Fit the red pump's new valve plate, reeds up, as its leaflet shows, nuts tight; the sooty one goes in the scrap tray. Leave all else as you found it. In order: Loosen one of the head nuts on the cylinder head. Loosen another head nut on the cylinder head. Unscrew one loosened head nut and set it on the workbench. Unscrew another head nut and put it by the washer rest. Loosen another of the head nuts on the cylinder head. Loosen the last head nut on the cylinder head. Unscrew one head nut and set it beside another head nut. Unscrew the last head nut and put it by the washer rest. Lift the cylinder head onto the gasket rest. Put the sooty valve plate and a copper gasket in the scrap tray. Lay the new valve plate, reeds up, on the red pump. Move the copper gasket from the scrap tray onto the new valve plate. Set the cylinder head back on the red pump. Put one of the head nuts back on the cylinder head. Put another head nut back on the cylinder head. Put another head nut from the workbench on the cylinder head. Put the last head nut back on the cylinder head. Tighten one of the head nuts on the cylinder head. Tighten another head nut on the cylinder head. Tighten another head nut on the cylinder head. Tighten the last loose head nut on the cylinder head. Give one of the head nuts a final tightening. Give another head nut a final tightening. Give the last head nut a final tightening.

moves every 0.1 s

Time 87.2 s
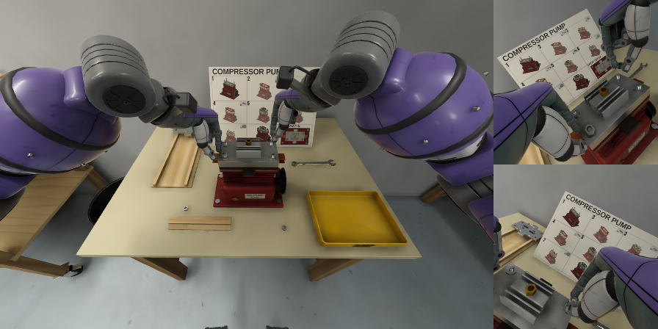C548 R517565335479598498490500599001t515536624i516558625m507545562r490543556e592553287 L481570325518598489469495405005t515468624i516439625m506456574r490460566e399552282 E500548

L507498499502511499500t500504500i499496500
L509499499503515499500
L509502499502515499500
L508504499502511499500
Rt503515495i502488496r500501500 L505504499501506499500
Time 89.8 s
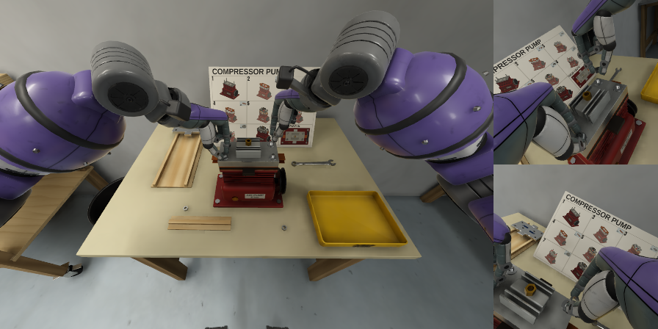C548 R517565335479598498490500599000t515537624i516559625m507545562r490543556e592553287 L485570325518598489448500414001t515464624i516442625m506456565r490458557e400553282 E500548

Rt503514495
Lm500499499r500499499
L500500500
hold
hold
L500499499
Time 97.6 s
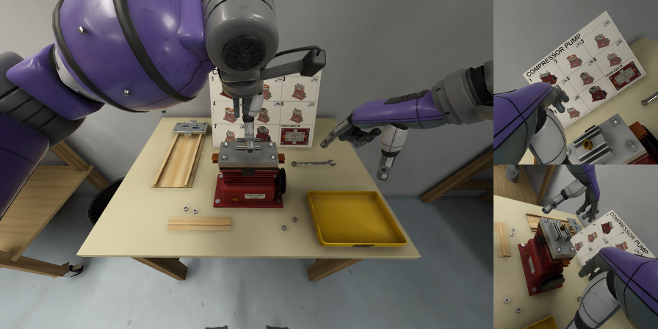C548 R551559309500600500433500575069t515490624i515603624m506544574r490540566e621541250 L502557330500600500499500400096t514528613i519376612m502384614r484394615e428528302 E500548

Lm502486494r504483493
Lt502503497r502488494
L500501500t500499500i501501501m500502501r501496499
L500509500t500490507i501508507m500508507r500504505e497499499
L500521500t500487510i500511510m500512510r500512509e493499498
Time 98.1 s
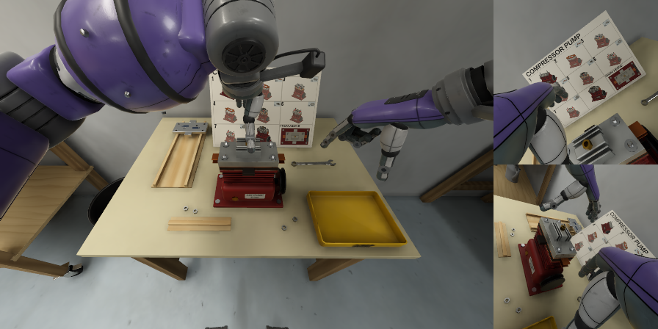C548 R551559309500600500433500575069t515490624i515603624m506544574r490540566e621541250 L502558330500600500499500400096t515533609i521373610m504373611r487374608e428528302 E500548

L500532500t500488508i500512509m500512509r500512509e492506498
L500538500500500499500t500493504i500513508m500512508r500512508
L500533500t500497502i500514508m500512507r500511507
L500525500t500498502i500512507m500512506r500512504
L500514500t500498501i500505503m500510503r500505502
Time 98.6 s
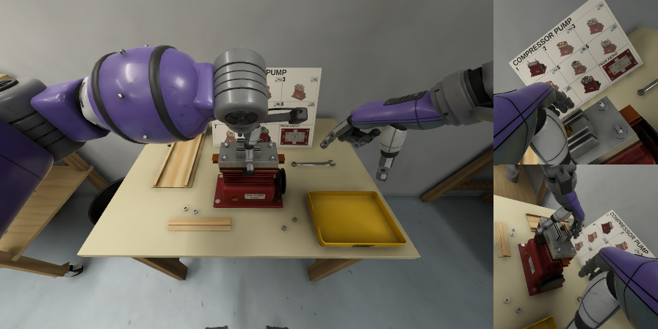C548 R551559309500600500433500575069t515490624i515603624m506544574r490540566e621541250 L502575331500600500499500400096t515520619i521393623m504392624r487393621e426535301 E500548

L500505500t500496502i500505502m500504501r500504501
Lt500492504m500503500r500502500
Lt500495503i500504501m500503500r500504500
Lt500495502i500504500m500506500r500505500
Lt500495502i500504500m500506500r500505500
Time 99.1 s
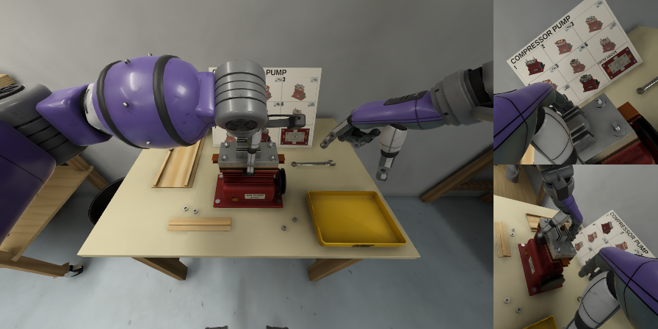C548 R551559309500600500433500575069t515490624i515603624m506544574r490540566e621541250 L502576331501600500499500400096t515513623i521399626m504399625r488399621e426535301 E500548

Li500505500m500506501r500505500
Lt500496501i500505500m500506500r500505500
Lt500492501i500505500m500505500r500505500
Li500504500m500505500r500505500
Lt500494500i500505500m500505500r500505500
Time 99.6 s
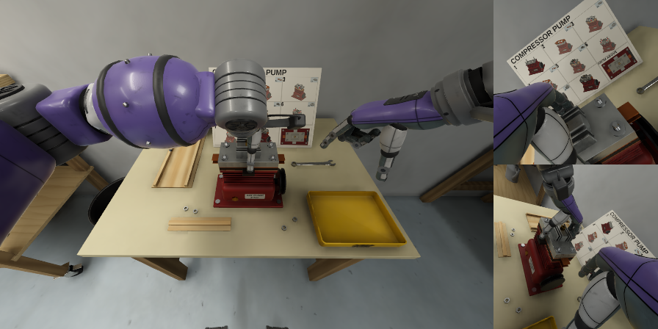C548 R551559309500600500433500575069t515490624i515603624m506544574r490540566e621541250 L502576331501600500499500400081t515504625i521407625m504408625r488407621e426535301 E500548

Lt500496500i500505500m500505500r500505500
Lt500496500i500505500m500501500r500505500
Lt500495500i501500500m500499500r500505500
Li500499500m500499500r500501500
Lt500496500
Lt500492501i500506500m500503500r500501500
Lt501480500i500513500m500507500r500503500
Lt501469497i500519499m500510499r500505500
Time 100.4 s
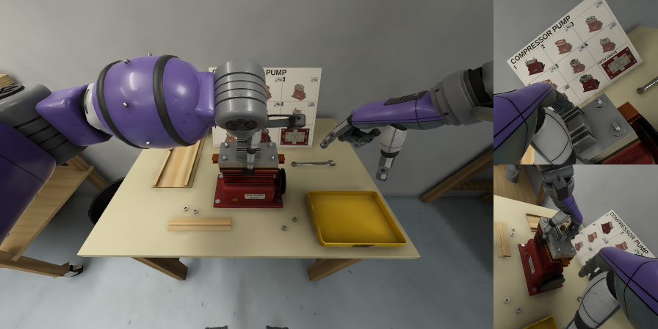C548 R551559309500600500433500575069t515490624i515603624m506544574r490540566e621541250 L502576331501600500499500400069t515496625i521412625m504411625r488411621e426535301 E500548

hold
Lt501469497i499518499m500510499r500505500
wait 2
Lt502469496
L500498500
L500493500
L500488500
L500484499
L500482499
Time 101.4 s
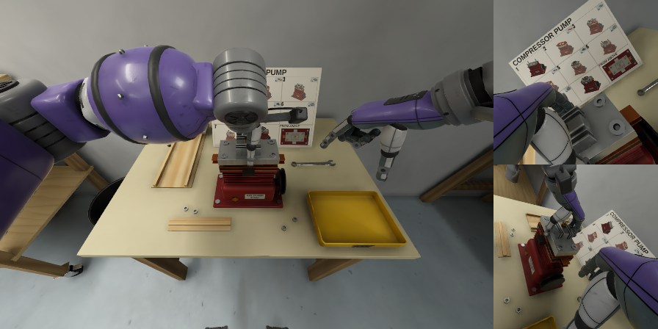C548 R551559309500600500433500575069t515490624i515603624m506544574r490540566e621541250 L502573330501600500499500400068t516495625i521412625m504412625r487412622e426534301 E500548

L500483500
L499483500
L497479500
L488479502e491488497
L470486507t499469497i500519499r501505500e472491489
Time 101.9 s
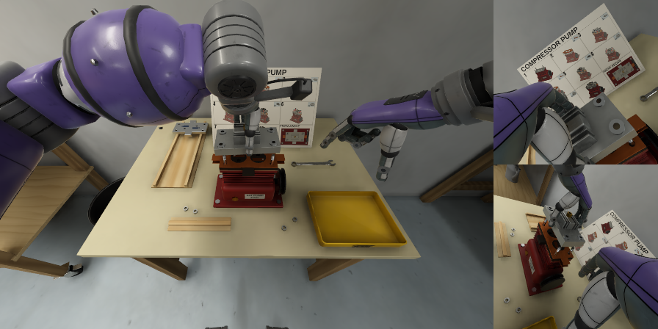C548 R551559309500600500433500575069t515490624i515603624m506544574r490540566e621541250 L500563331501600500499500400068t517495625i521412625m504412626r487412622e424529300 E500548

L454495511500500501500
L446498513
L444500513
L445498514
L445498513e462501469
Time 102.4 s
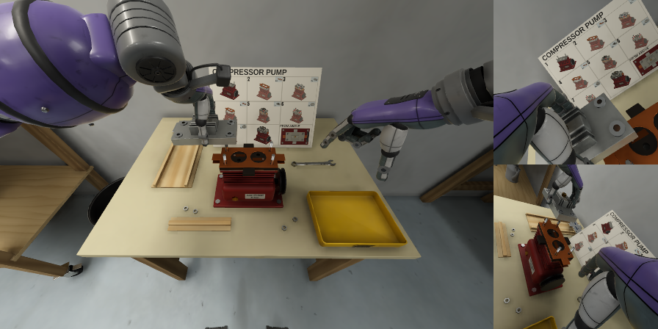C548 R551559309500600500433500575069t515490624i515603624m506544574r490540566e621541250 L473562338500600500499500400068t515496625i521413626m504412626r488412622e403531288 E500548

L444498513e467499469
L445501513500499501500e470501469
L447508513e475505471
L450518512e478508472
L459532509e484512477
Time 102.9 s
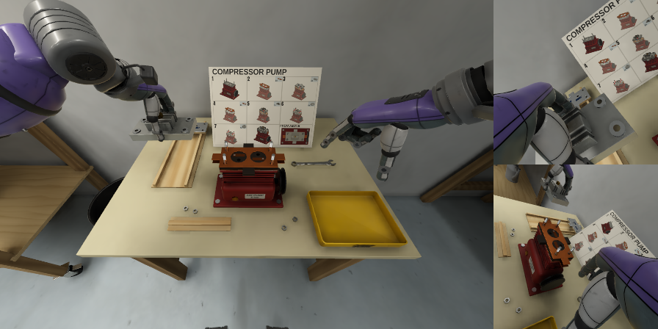C548 R551559309500600500433500575069t515490624i515603624m506544574r490540566e621541250 L445566344499600500500500400068t515496625i521413626m504412626r488412622e387532272 E500548

L470542507e489514482
L483549504e493515487
L492553502e497518492
L498552501e500517497
L500544500e502514500
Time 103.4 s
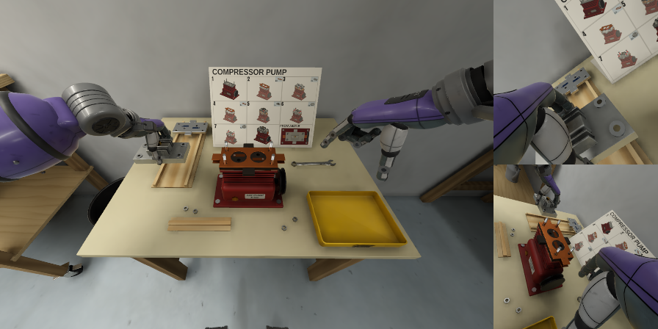C548 R551559309500600500433500575069t515490624i515603624m506544574r490540566e621541250 L436592347499600500500500400068t515496625i521413626m504412626r488412622e384541266 E500548

L501531499
L501515500
L501506499
hold
hold
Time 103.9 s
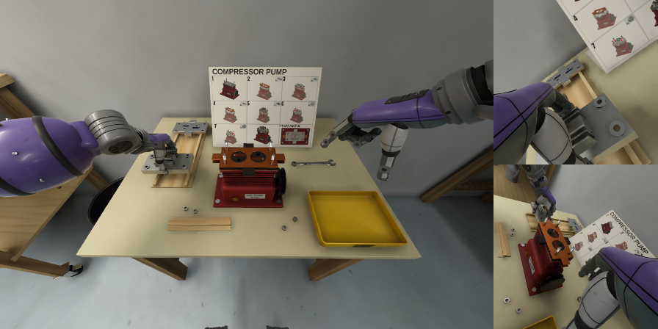C548 R551559309500600500433500575069t515490624i515603624m506544574r490540566e621541250 L436601347499600500500500400068t515496625i521413626m504412626r488412622e385544266 E500548

hold
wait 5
L501506500
L502514499
L503518498
L502517498
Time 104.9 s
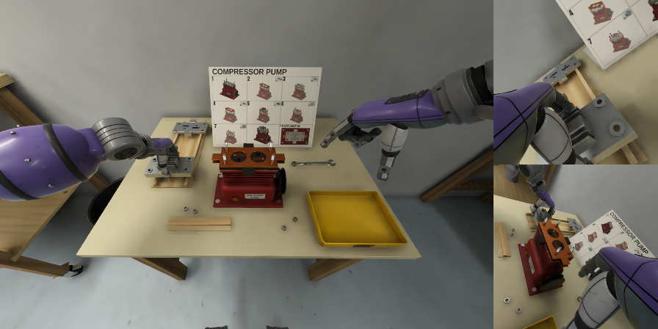C548 R551559309500600500433500575069t515490624i515603624m506544574r490540566e621541250 L436607346499600500500500400068t515496625i521413626m504412626r488412622e386546267 E500548

L501513499
L500510499t501476498i500513499m500507499r500504500
L500505500t500492500i500504500m500502500r500501500
Lt500501500i500499500m500499500r500499500
Lt500501500m500498500r500498500
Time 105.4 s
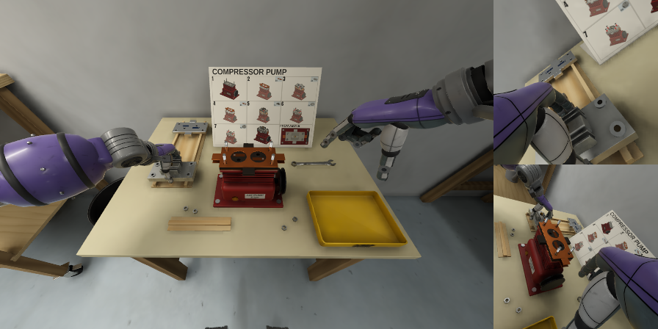C548 R551559309500600500433500575069t515490624i515603624m506544574r490540566e621541250 L437611346499600500500500400072t515498625i521411625m504411626r488411622e386548267 E500548

Lt500501500i500498500m500498500r500498500
Lt500501500i500498500m500497500r500497500
Lt500505500i500492500m500493500r500493500
Lt500510499i500492500m500489499r500490500
Lt500508500i500492500m500491500r500491500
Lt500503500i500495500m500495500
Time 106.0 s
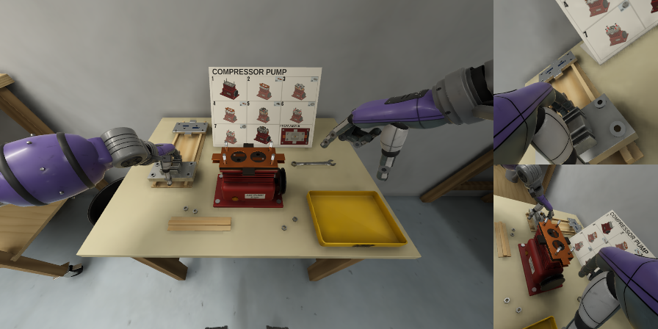C548 R551559309500600500433500575069t515490624i515603624m506544574r490540566e621541250 L437611346499600500500500400093t515508624i521401626m504400625r488400622e386548267 E500548

hold
Lt500499500
hold
hold
R493500503500501500500 L500491500
R484500507500503500500 L500480501
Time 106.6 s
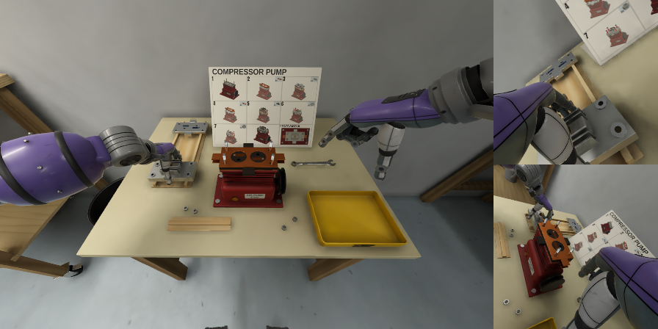C548 R549559310500600500434500575069t515490624i515603624m506544574r490540566e621542251 L437609346499600500500500400093t515507624i521399626m504399626r488399622e386548267 E500548

R471501512500505499500 L500467505
R461502516501506499500 L500461511500501500500e500485505
R454502519501507500500 L499466522500506499500e504485511
R453502520501508500500 L498476534500512499500
R452503520501507500500 L498487543500515500500
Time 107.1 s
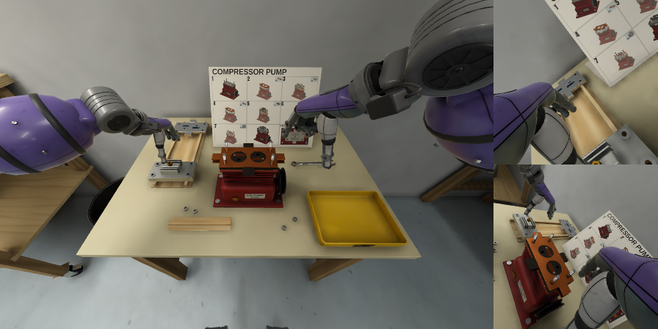C548 R528560319500600500444500583069t515490624i515603624m506544574r490540566e605549276 L436593357500600500488500401093t515507624i521399626m504399626r488399622e387542271 E500548

R452502521501507500500 L499492548501516500500
R451503521500508501500 L499495550501516500500
R453505520501508501500 L498496550501516500500
R459516517501506500500 L498496545501514500500
R467527514501505500500e473510511 L498496539501512500500
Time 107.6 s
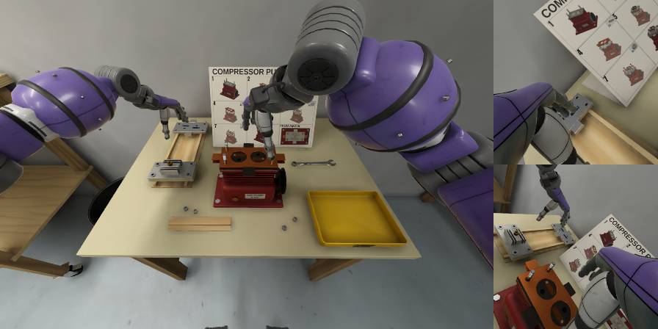C548 R504565329500600501455500589069t515490624i515603624m506544574r490540566e582551294 L436591382501600500462500408093t515507624i521399626m504399626r488399622e403542287 E500548

R481535508 L499498528501509500500
R495535502 L500499516501505500500
R501530499 L500499507
R501521500
R500511500
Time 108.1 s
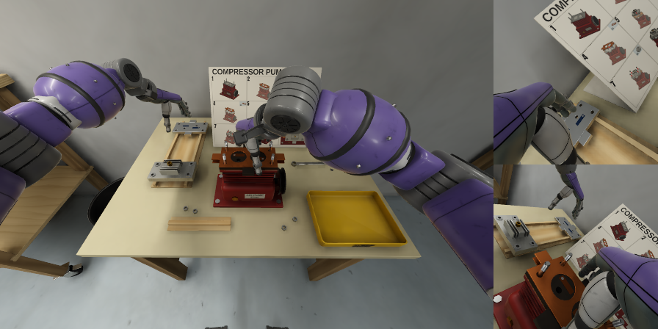C548 R501579330500600501456499590069t515490624i515603624m506544574r490540566e580559292 L435590388501600501456501410093t515507624i521399626m504399626r488399622e413542294 E500548

hold
L500501500
Rt500505501i500493501
Rt500507501i500491501
Ri500492501
Rt500504500i500494500
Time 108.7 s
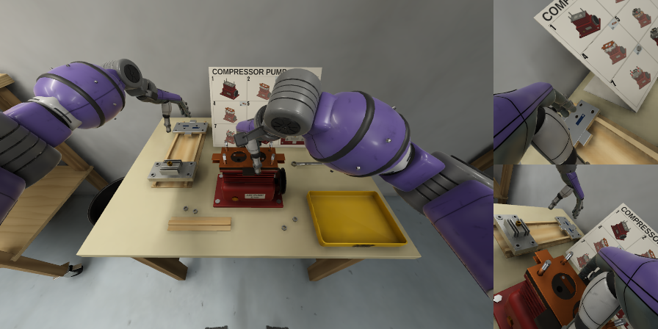C548 R501580330500600501456499590057t514497625i515595625m506544574r490540566e580559291 L435590388501600501456501410093t515507624i521399626m504399626r488399622e413542294 E500548

Rt500504500i500499500
hold
Rt500504500
R500500500t501510501i501486501m500500499r500500499
Rt501521501i501474500m500500497r500500497
Rt502532500i502464498
Ri502467498m500500497r500500497
Rt502533498i503466497m500500497r500500497
R500495499m500500497
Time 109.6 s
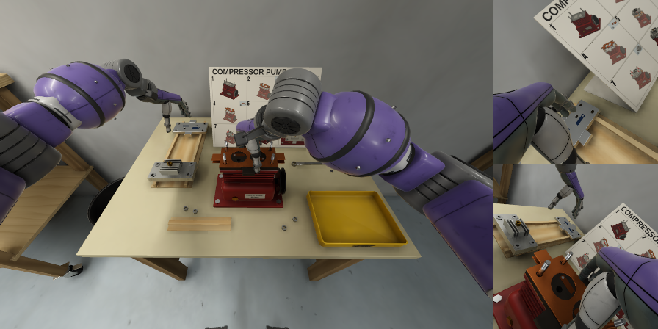C548 R501580330500600501456499590053t515500625i514592625m506544570r490540562e580559292 L435590388501600501456501410093t515507624i521399626m504399626r488399622e413542294 E500548

R500490499t501532498m500500497r500500497
R500486500
R499485500m500500497r500501497
R499485500
R500484499
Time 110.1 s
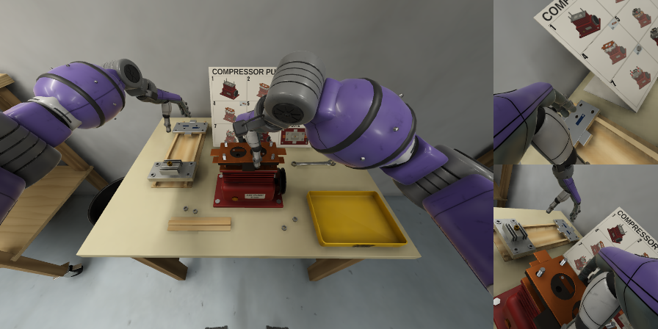C548 R501574330500600501456499590053t516500625i515592625m506544566r490541558e579556293 L435590388501600501456501410093t515507624i521399626m504399626r488399622e413542294 E500548

R500484499t499532498m500500497r500501498
R500484500
R500484500
R503482499
R515483494
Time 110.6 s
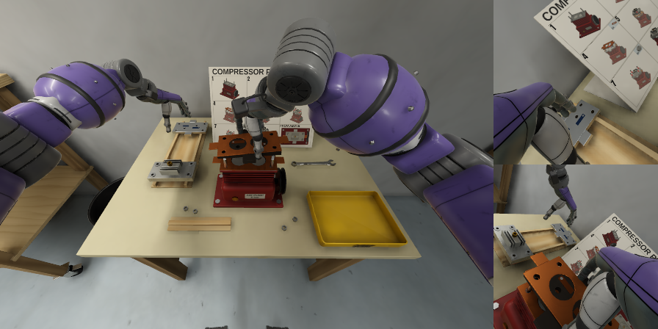C548 R501566330500600501456499590053t514500625i515592625m506544563r490542556e578552295 L435590388501600501456501410093t515507624i521399626m504399626r488399622e413542294 E500548

R531488489e528493488
R544493486e540496478
R550497483e546498470
R552499482e547498464
R551499482e546496459
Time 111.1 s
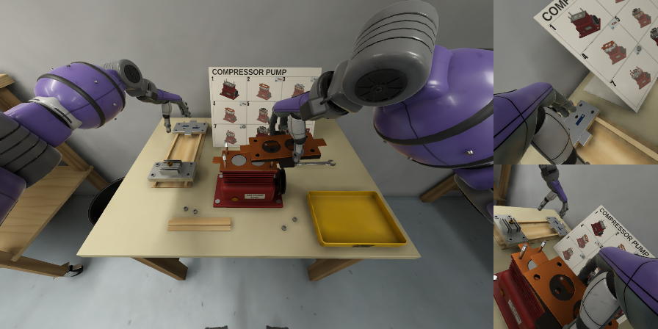C548 R523563323500600502456498590053t513500625i515592625m506544563r490542556e598551282 L435590388501600501456501410093t515507624i521399626m504399626r488399622e413542294 E500548

R552498483t503532498m500501499r500501500e545492453
R552499483e542487448
R553499482e541481440
R552500482e536473434
R552504482
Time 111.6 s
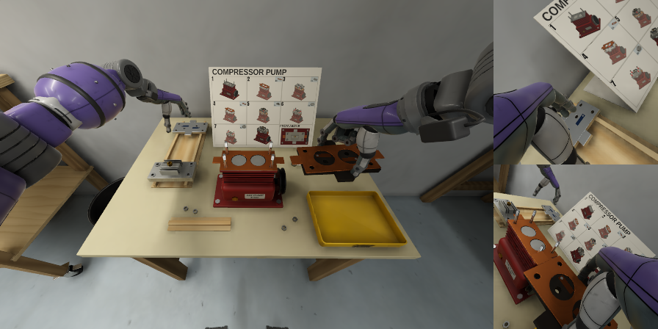C548 R550564313500600502456498590053t514500625i515592625m506545562r490543556e620543252 L435590388501600501456501410093t515507624i521399626m504399626r488399622e413542294 E500548

R550509482
R547517484
R543526486e499447444
R534536489
R527544491
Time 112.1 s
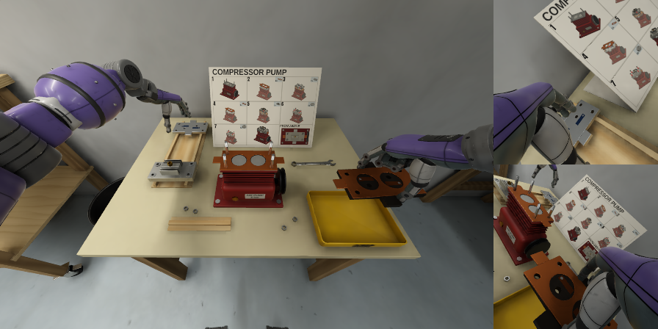C548 R573575306500600502456499590053t515500625i515592625m506545562r490543556e624518221 L435590388501600501456501410093t515507624i521399626m504399626r488399622e413542294 E500548

R517550494
R509550497
R503548499
R500544499
R499531500
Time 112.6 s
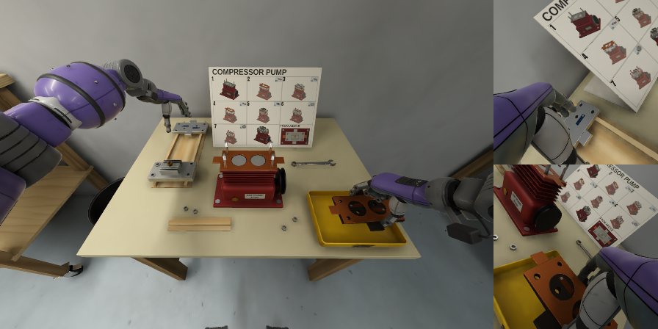C548 R578602304500600501456499590053t515500625i515592625m506545562r490543556e625522225 L435590388501600501456501410093t515507624i521399626m504399626r488399622e413542294 E500548

R499517500
R499507500
hold
hold
hold
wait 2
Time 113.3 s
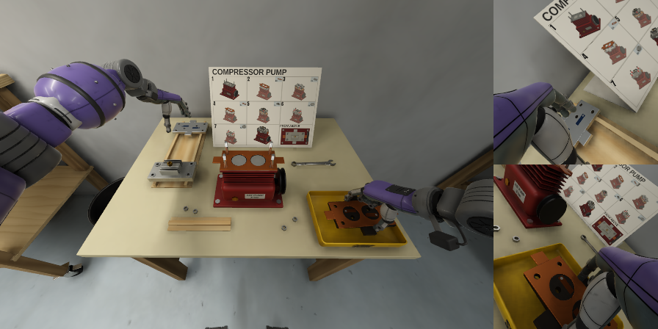C548 R578607304500600501456499590053t515500625i515592625m506545562r490543556e625525226 L435590388501600501456501410093t515507624i521399626m504399626r488399622e413542294 E500548

R500497500
hold
hold
hold
R498507501
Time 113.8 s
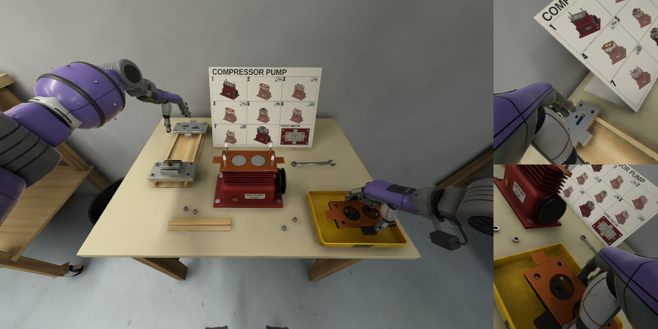C548 R578607304500600501456499590053t515500625i515592625m506545562r490543556e625524226 L435590388501600501456501410093t515507624i521399626m504399626r488399622e413542294 E500548

R496515503
R495518503
R496516503
R497513501
R499510500t501524500i501475499
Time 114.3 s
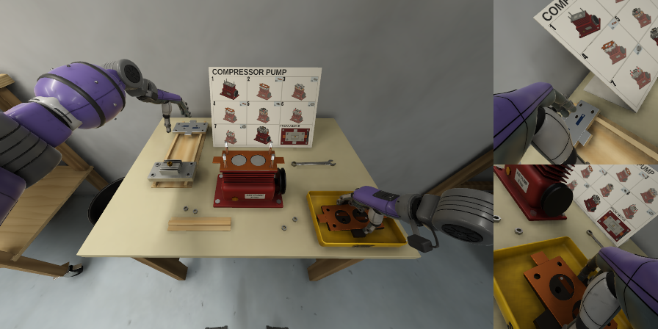C548 R576616305500600501456499590053t515500625i515592625m506545562r490543556e626531230 L435590388501600501456501410093t515507624i521399626m504399626r488399622e413542294 E500548

R500505500t500508501i500491501
R500501500500501500500t500499500i500501500
Rt500499500
Rt501499500i500502500
Rt501498500i500502500
Rt501495500i500507500m500499502r500499502
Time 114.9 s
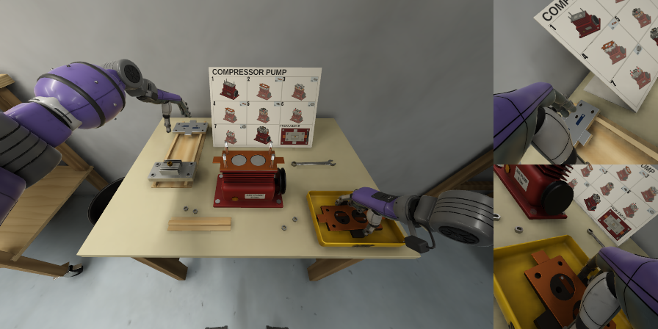C548 R576616305500600501457499590059t514497624i515596625m506545562r490543556e626532230 L435590388501600501456501410093t515507624i521399626m504399626r488399622e413542294 E500548

Rt501491499i500507500m500499506r500499505
Rt502491498i500507499m500500507r500499505
Rt501496499m500500506r500499506
Rt500501500i500501499m500500506r500499505
Rm500499505r500499504
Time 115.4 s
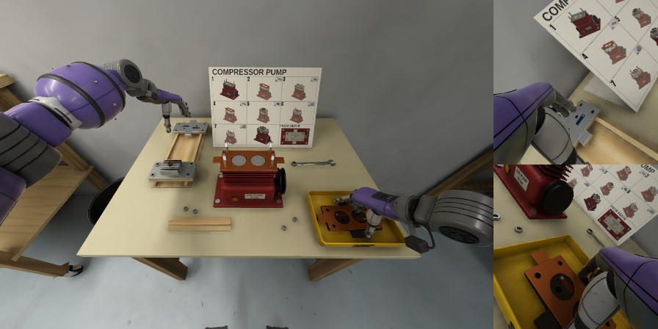C548 R576616305500600501457499590069t515489623i515603625m506544572r490541564e626532230 L435590388501600501456501410093t515507624i521399626m504399626r488399622e413542294 E500548

hold
Ri500501500
Rr500500501
hold
R500496500
R500487500 L500500500500501500500
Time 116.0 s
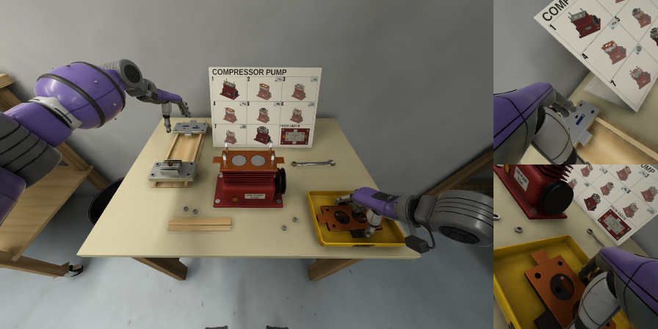C548 R576616305500600501457499590068t515490624i515604624m506543574r490541566e626532230 L435590388501600501456501410093t515507624i521399626m504399626r488399622e413542294 E500548

R500474500
R499459500
R496450501500499500500
R489446502499496500500
R481449502499494500500 L499500500
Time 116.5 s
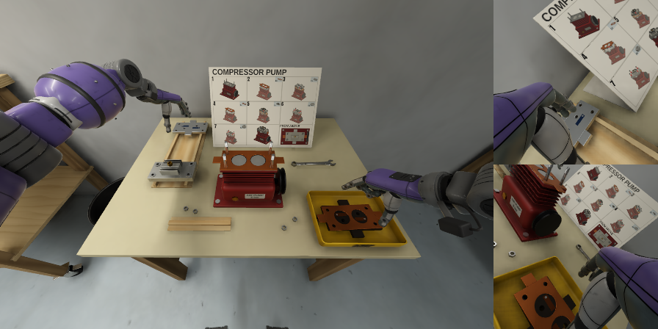C548 R574595306500600501455499589068t515490624i515604624m506543574r490541566e625522226 L435590388501600501455501411093t515507624i521399626m504399626r488399622e413542294 E500548

R474452504499492500500
R470454505499490500500
R468455505499489501500
R468456505500490500500
R470459505500491500500e494530542
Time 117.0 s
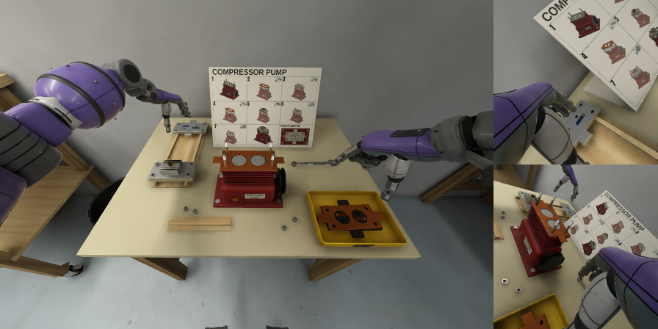C548 R559570308500600500440500580068t515490624i515604624m506543574r490541566e625532235 L435590388501600501455501411093t515507624i521399626m504399626r488399622e413542294 E500548

R475465504499492500500
R483477502499494500500
R490487501
R496495501500499500500
hold
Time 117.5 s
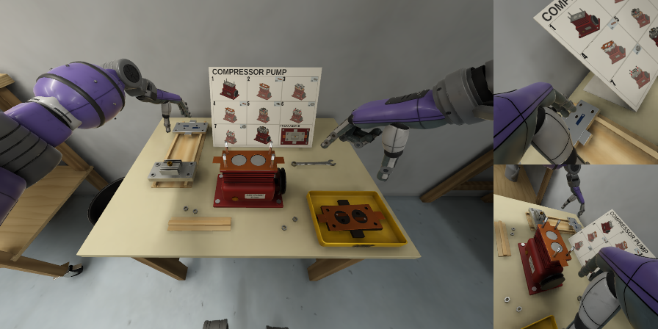C548 R551559309500600500434500575068t515490624i515604624m506543574r490541566e622539249 L435590388501600501455501411093t515507624i521399626m504399626r488399622e413542294 E500548

R500500500
hold
R500500500
B502500500
B512500500
B528500500
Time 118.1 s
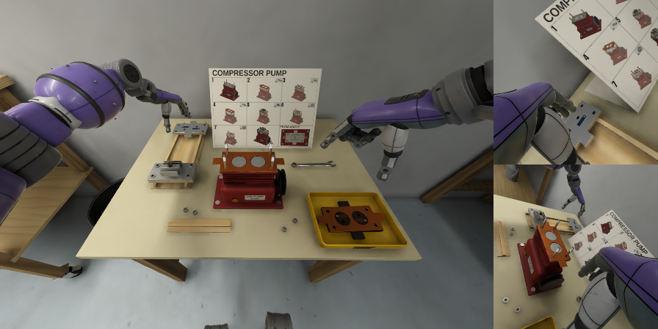C548 R551559309500600500433500575068t515490624i515604624m506543574r490541566e622539249 L435590389501600502455502411093t515507624i521399626m504399626r488399622e413542294 E500548

L500502503 B543500500
B549500500
B545500500
B534500500
B516500500
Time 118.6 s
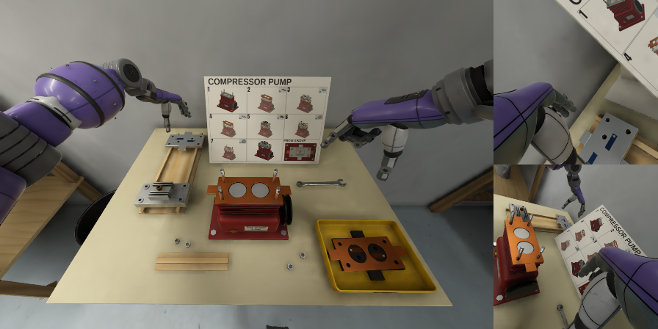C548 R551559309500600499433501575068t515490624i515604624m506543574r490541566e622538247 L435591388501600501455501411093t515507624i521399626m504399626r488399622e413542292 E500548

hold
hold
hold
hold
hold
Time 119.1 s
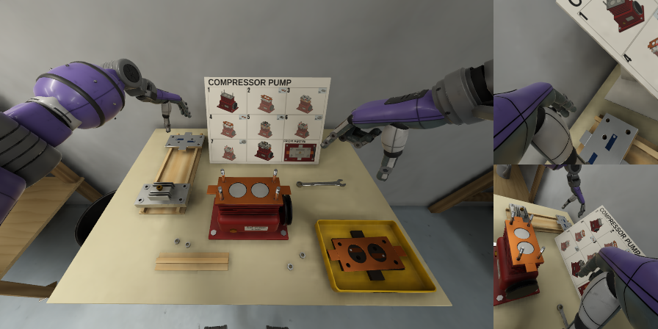C548 R551559309500600500433500575068t515490624i515604624m506543574r490541566e622539249 L435590388501600501455501411093t515507624i521399626m504399626r488399622e413542294 E500548

hold
hold
hold
hold
Li499499500m500508499r500502500
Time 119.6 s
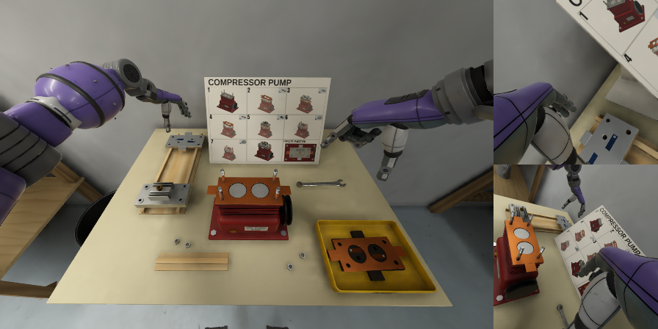C548 R551559309500600500433500575068t515490624i515604624m506543574r490541566e622539249 L435590388501600501455501411093t515507624i521399626m504399626r488399622e413542294 E500548

Lt500502499i497497499m500533491r500523498
Lt500504499i495496498m501552469r501552480
Lt500505499i495497499m502546454r502556455
Lm502524459r502536451
Lm501507478
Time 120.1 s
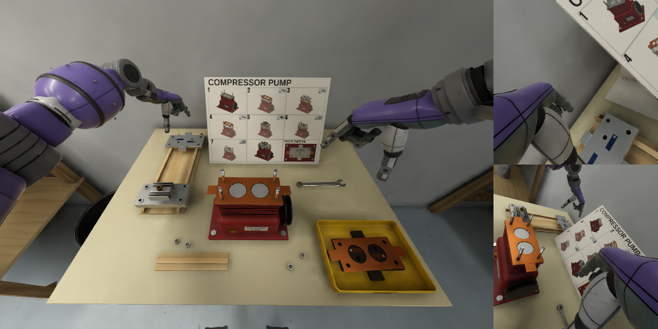C548 R551559309500600500433500575068t515490624i515604624m506543574r490541566e622539249 L435590388501600501455501411072t515512623i515395624m506456578r490460576e413542294 E500548

Lm501501492
Lr500500494
Lm500500499
L500501500t500499500
L500507500
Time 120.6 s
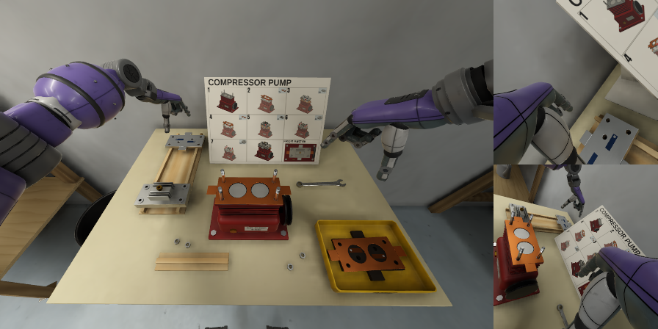C548 R551559309500600500433500575068t515490624i515604624m506543574r490541566e622539249 L435590388501600501455501411071t515512623i515395624m506456574r490460566e413542294 E500548

L500516500t500499501i500501501
L500529499
L500537499t500497501i500503501
L501537499t500498500i500501500
L501532500t500499500
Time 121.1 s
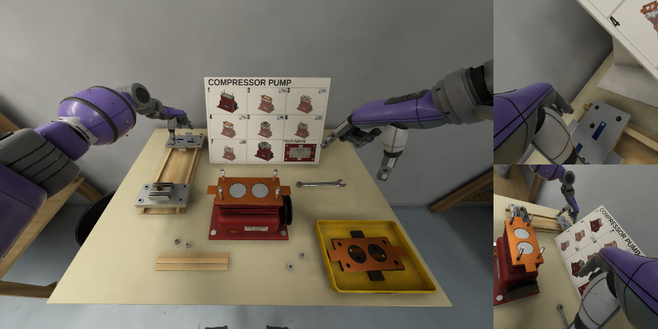C548 R551559309500600500433500575068t515490624i515604624m506543574r490541566e622539249 L435606388501600501455501411066t515509624i515400625m506456574r490460566e415549294 E500548

L500524500
L499517500
L500510500
hold
hold
Lt500494501i500499500
